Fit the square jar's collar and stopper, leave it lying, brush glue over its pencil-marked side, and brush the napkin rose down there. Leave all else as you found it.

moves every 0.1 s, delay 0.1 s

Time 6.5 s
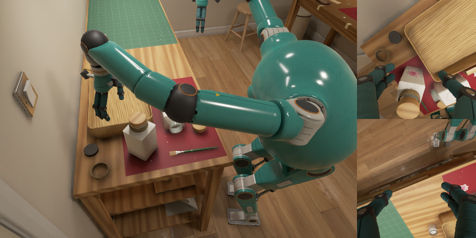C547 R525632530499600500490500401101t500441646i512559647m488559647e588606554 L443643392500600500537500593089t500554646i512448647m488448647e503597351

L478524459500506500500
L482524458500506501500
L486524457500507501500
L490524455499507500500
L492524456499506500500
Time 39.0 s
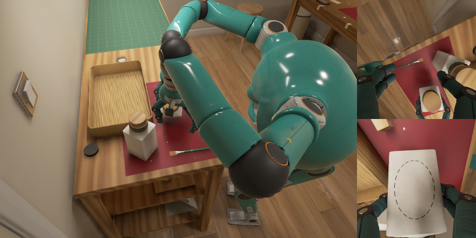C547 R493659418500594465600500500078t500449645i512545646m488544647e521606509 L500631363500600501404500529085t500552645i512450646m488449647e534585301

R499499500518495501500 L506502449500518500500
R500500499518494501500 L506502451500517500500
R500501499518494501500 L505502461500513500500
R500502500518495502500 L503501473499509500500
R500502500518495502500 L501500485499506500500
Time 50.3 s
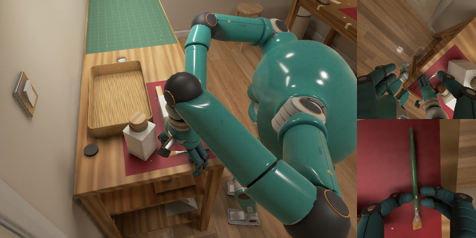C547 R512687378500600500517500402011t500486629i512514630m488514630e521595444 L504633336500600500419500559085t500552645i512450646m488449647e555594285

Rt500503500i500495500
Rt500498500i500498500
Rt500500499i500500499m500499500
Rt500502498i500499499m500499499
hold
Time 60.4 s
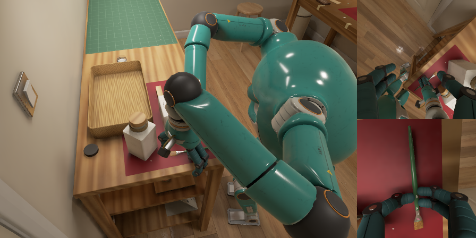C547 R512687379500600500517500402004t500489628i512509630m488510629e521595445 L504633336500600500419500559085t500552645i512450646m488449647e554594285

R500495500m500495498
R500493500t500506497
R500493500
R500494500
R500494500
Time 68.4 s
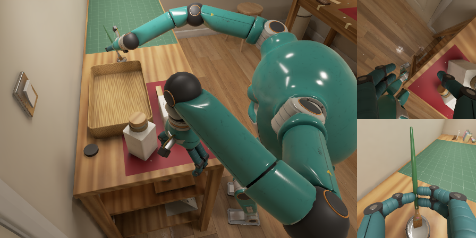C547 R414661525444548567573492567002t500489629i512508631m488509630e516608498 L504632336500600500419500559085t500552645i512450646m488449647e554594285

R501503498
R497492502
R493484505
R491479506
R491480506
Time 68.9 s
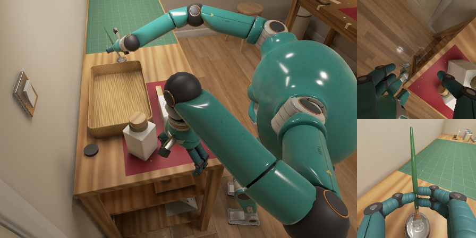C547 R414661526444548567573491567002t500489629i512508631m488509630e516609498 L504633336500600500419500559085t500552645i512450646m488449647e554594285

R491480506
R492480505
R498478498500502499500
R507477488499504498500
R519482474498507497500
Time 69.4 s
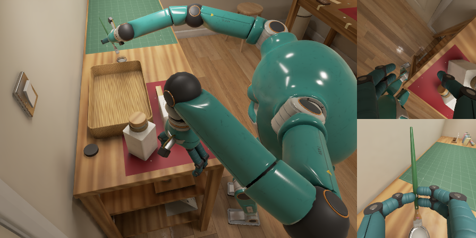C547 R410650528445549568574491566002t500489629i512508631m488509630e516608495 L504633336500600500419500559085t500552645i512450646m488449647e554595285

R530488464497510496500
R535492458496510496500
R536494458496510496500
R535495458496510496500
R535496458496510496500
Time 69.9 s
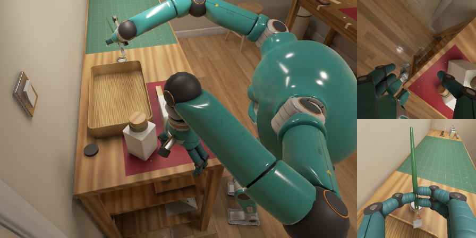C547 R426643509459556572583490555002t500489630i512508631m488509630e518595493 L504633336500600500419500559085t500552645i512450646m488449647e554594285

R535497457496509496500
R535498457496509497500e502485483
R535498457496509497500e502485480
R536498457497509497500e502488480
R536499458497509497500e501492482
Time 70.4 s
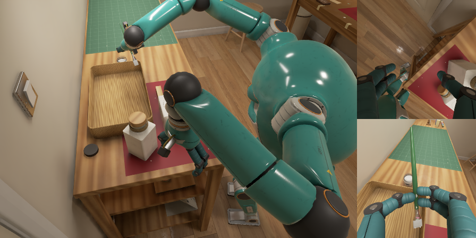C547 R445641487474563573590489542002t500489630i512508631m488509630e519587486 L504633336500600500419500559085t500552645i512450646m488449647e554594285

R535499457496508497500e501493482
R535500457496508497500
R535501457496508497500e502493478
R534500457496508498500e504491477
R535501457496507498500e506488473
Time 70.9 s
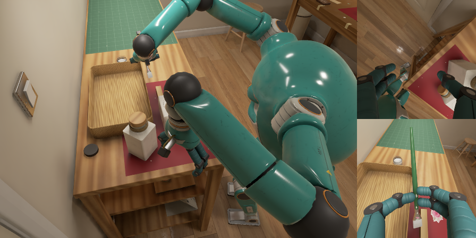C547 R464641464487569571594486530002t500489630i512508631m488508630e521582476 L504633336500600500419500559085t500552645i512450646m488449647e554595285

R535502458497507498500e506491473
R533501460497507499500e505495476
R527501467497506499500
R519500476498504499500
R510500487499502499500
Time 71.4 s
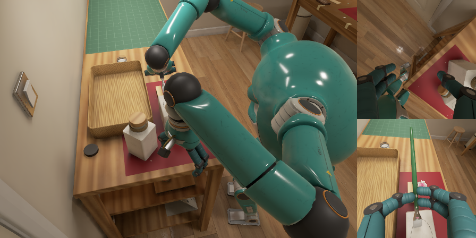C547 R482642443497573568597486520002t500489630i512508631m488508630e523579463 L504633336500600500419500559085t500552645i512450646m488449647e554595286

R505501494499501499500
hold
R501500499
hold
hold
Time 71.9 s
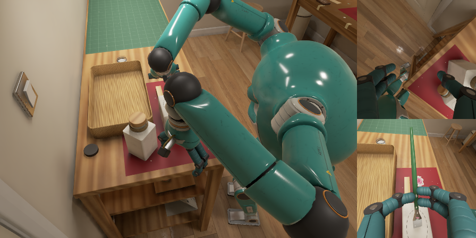C547 R486642439499574567597485518002t500489630i512508631m488508630e524579461 L504633336500600500419500559085t500552645i512450646m488449647e554595286

Ri500486490m500489494
hold
hold
hold
hold
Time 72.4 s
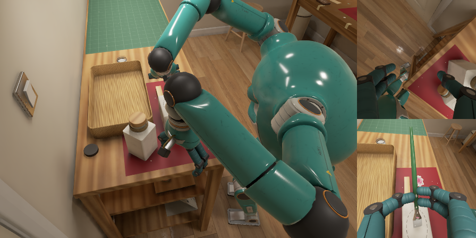C547 R486642439499574567597485518002t500489630i512508630m488508630e524579461 L504633336500600500419500559085t500552645i512450646m488449647e554595285

hold
hold
hold
R498505491
R497509481
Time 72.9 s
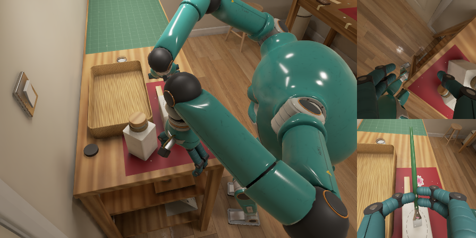C547 R486642439499574567597485518002t500489630i512508630m488508630e524579461 L504633336500600500419500559085t500552645i512450646m488449647e554595285

R497511476e500510472
R496511475500499499500e504508469
R496512475
R497512477501499500500
R498512484
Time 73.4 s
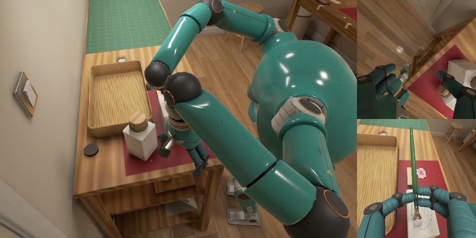C547 R484648427500574567597484518002t500489630i512508630m488508630e524585447 L504633336500600500419500559085t500552645i512450646m488449647e554594285

R498512491
R499510497
R500507500
R500505500
R500503500
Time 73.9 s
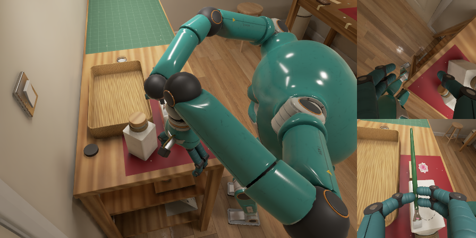C547 R483653422499573568597484519002t500489630i512508631m488508630e524590442 L504633336500600500419500559085t500552645i512450646m488449647e554594286

R500503500
hold
R500502500500500500500
hold
hold
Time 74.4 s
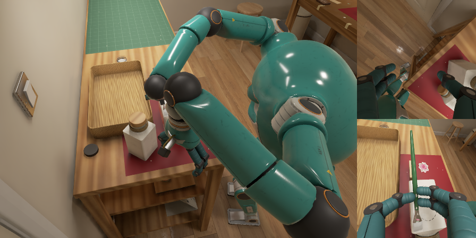C547 R483654422499574567597484519002t500489630i512508631m488508630e524590442 L504633336500600500419500559085t500552645i512450646m488449647e554594285

hold
R498501510
R495501521
R493500529
R493500530
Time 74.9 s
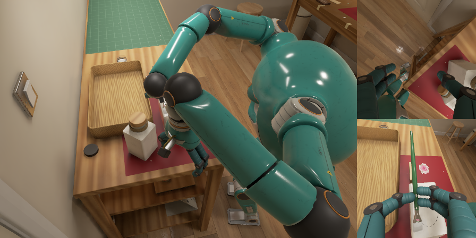C547 R482654426499574567597484519002t500489630i512508631m488508630e523589446 L504633336500600500419500558085t500552645i512450646m488449647e554594285

R493500529
R493500528
R493500529
R494500528m500490496
R503500523
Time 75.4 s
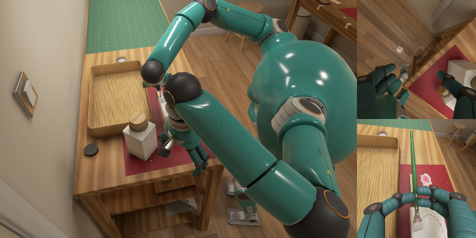C547 R478654442499574567597484519002t500489630i512508631m488508630e521585459 L504633336500600500419500559085t500552645i512450646m488449647e554594285

R511500515
R512500498
R510500481
R508501472e502503476
R508501470
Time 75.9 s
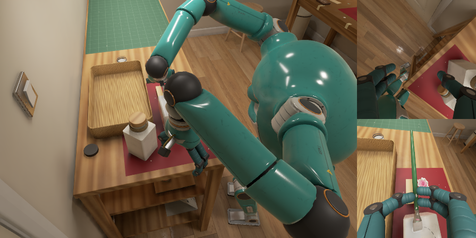C547 R482654445499574567597484519002t500489630i512508631m488508630e521582463 L504632336500600500419500559085t500552645i512450646m488449647e554594285

R507501470
R507501470
R507501470
R509501472
R514501482
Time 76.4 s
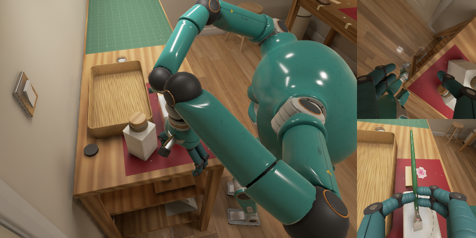C547 R486654430499574567597484519002t500489630i512508631m488508630e523585450 L504633336500600500419500559085t500552645i512450646m488449647e554595286

R516501495
R510501510
R500501522
R493501529
R492501529
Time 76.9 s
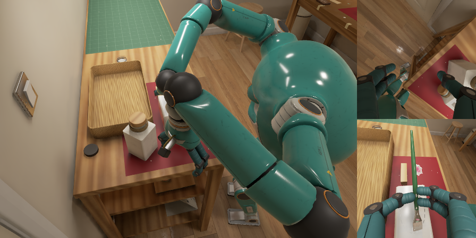C547 R491654430499574567597484519002t500489630i512508631m488508630e523583452 L504633336500600500419500559085t500552645i512450646m488449647e554595285

R493500528
R493500528
R493500529e500494520
R493498527e502492517
R495487516e504491512
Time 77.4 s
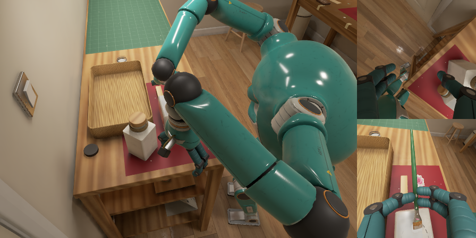C547 R486654446499574567597484519002t500489630i512508631m488508631e522580464 L504633336500600500419500559085t500552645i512450646m488449647e554595285

R496476506e506489506
R489473508502498500500
R480478517503496501500
R471489529503495501500
R465497537503494501500
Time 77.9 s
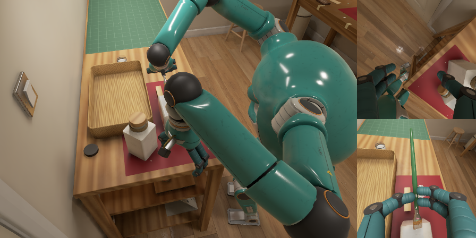C547 R481644453497572569596484521002t500489630i512508630m488508631e524576469 L504633336500600500419500559085t500552645i512450646m488449647e554595285

R463501540503493501500
R463501540503493502500
R463500540504493503500
R463501540504493503500
R463502540504492502500
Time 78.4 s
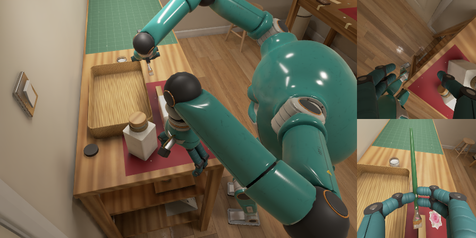C547 R461643474487568572594485531002t500489630i512508630m488508631e522580478 L504633336500600500419500559085t500552645i512450646m488449647e554595285

R463502540504491502500
R463502540504491503500e496515518
R464502540504491504500
R464503540504491504500
R463502539504490504500
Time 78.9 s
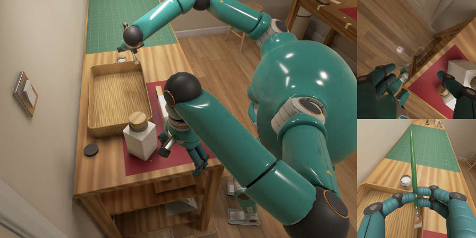C547 R440644496473562574589486544002t500489630i512508630m488508631e520587486 L504633336500600500419500559085t500552645i512450646m488449647e554595285

R463503539504489504500t500516488m500490494
R463503540504488505500e496521517
R463504540504487505500e496523517
R464504539504487506500
R471503530504489505500
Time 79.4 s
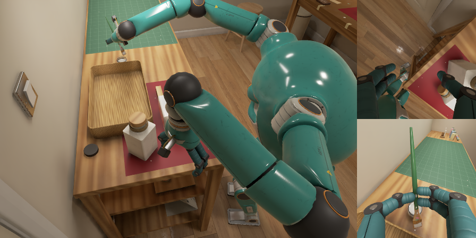C547 R420645518455554572580488559002t500489630i512508630m488508631e517598493 L504632336500600500419500559085t500552645i512450646m488449647e555594285

R480503521503492504500
R488501511501495503500
R494501506
R497500502500499501500
hold
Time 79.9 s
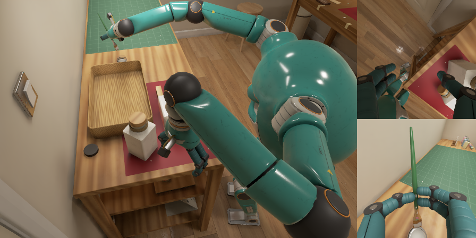C547 R410646528444548568573490568002t500489630i512508630m488508631e516604496 L504633336500600500419500559085t500552645i512450646m488449647e555594285

R499501500
Ri500487491m500490493
R500501500500499500500
hold
R500499500
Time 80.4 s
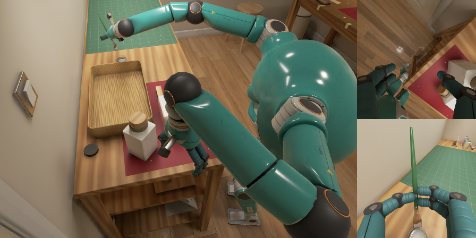C547 R410646528443547567572490568002t500489630i512508630m488508631e516604496 L504633336500600500419500559085t500552645i512450646m488449647e555594285

hold
hold
R501512499502499500500
R502523498504499500500
R504527497503499500500
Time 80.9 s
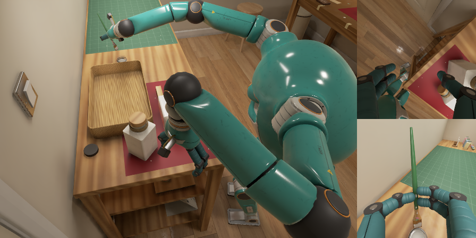C547 R410647528442546567572489569002t500489630i512508630m488508631e516605496 L504633336500600500419500559085t500552645i512450646m488449647e555594285

R506522495e501508508
R509520494
R509520494
R508519494
R508519495
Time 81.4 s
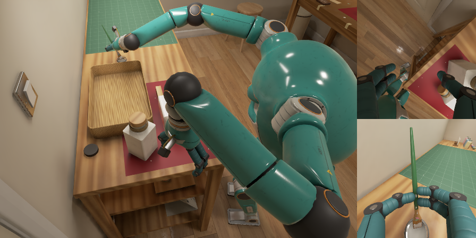C547 R413660526441544568571488569002t500489630i512508630m488508631e517608499 L504632336500600500419500559085t500552645i512450646m488449647e554594285

R505512497
R501503499
R497492502500500499500
R493484505
R491480506i500487492
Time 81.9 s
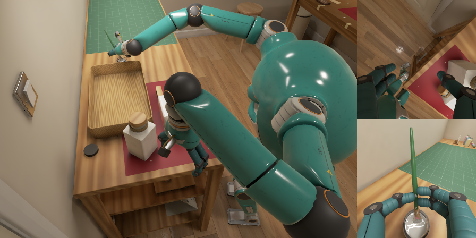C547 R415664524442545568571487569002t500489630i512508630m488508631e517609499 L504633336500600500419500559085t500552645i512450646m488449647e554594285

R491480506
R491479506
R492479504
R498478496500501500500
R506478486499502499500
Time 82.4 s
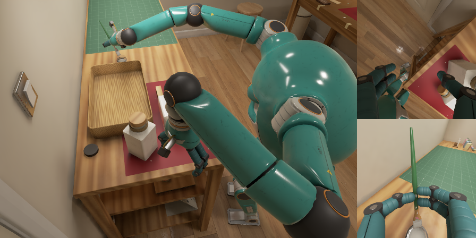C547 R410653528442545568571487569002t500489630i512508630m488508631e516608497 L504633336500600500419500559085t500552645i512450646m488449647e554594285

R518483472499503499500
R527489461498504498500
R531492456498505497500
R532492456498506497500
R533493455498506497500e503479486
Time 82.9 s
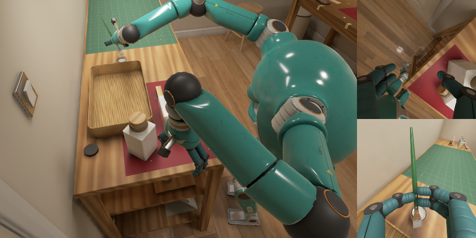C547 R421645512447548570574487566002t500489630i512508630m488508631e519596497 L504633336500600500419500559085t500552645i512450646m488449647e554594285

R533494455498505497500
R533495455497506497500
R533495455497506497500
R533495456497506497500
R533496455497506497500e501487476
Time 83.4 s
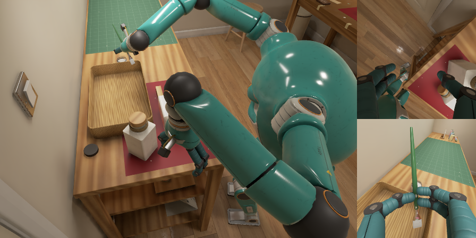C547 R439641488456554572580486559002t500489630i512508630m488508630e520587490 L504632336500600500419500559085t500552645i512450646m488449647e554595285

R534496456497507496500e501488474
R534497455496507496500e501491474
R534499456496507497500
R535500457496508497500
R535500458496508496500i500488493m500489493
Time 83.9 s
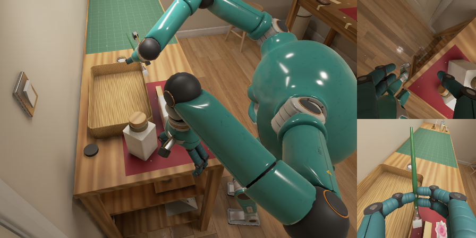C547 R457640465467561573585485551002t500489630i512508630m488508630e521581477 L504633336500600500419500559085t500552645i512450646m488449647e554595285

R535501459495508496500e502496474
R536503460495509497500e506492471
R536505462495509497500e507492471
R529505470495508497500e505496479
R520504479496506497500
